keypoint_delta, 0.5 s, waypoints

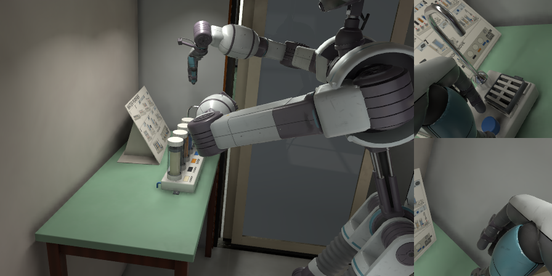R -51 319 1688, 0 100 0, -14 0 99, 32, tips 21 32 153, 30 84 155, 5 84 154. L 7 585 1527, -3 100 3, 79 4 -62, 20, tips 21 -30 153, 23 -85 155, 9 -55 80. Base. Camera 663, 2 34 94, 100 -6 0

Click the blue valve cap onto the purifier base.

R500500500501500495500500504t500499500i500500499m500500500 L533405494508501495494500506t500506500i499492499m500501512 B500500500
